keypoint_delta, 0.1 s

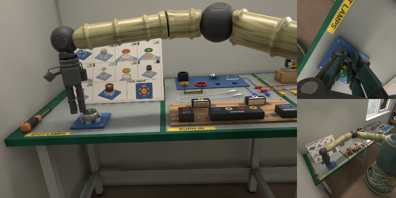R -271 301 761, 0 100 0, -27 0 96, 14. Base. Camera 367, -3 35 93, 100 7 0

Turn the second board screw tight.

R504501491514501508488501493 B500500500
